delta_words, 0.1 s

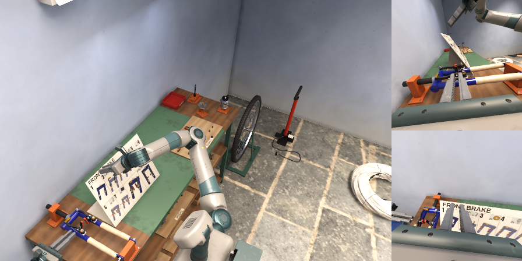R -372 1256 1116, -74 63 24, 41 13 90, 17. L -494 1444 876, 45 19 87, 89 0 -46, 11. Base. Camera 1568, 4 66 75, 100 -6 0

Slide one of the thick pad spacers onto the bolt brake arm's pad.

R right 9 up 8 away 18 tipaway 8 ccw 13 tipleft 3 L down 2 away 1 tipaway 0 close 11 B500500500
